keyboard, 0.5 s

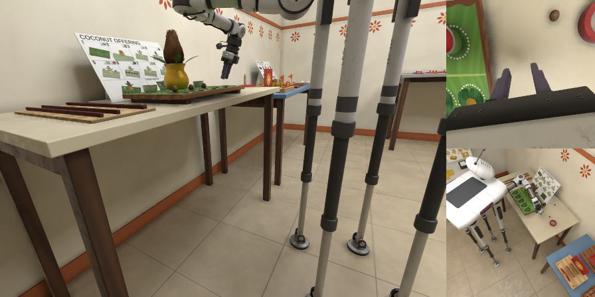R 8 10 1188, -32 94 12, 37 1 93, 38. Base. Camera 866, -2 33 94, 100 5 0

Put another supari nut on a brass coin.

> a100 f10 w55 k1 q14
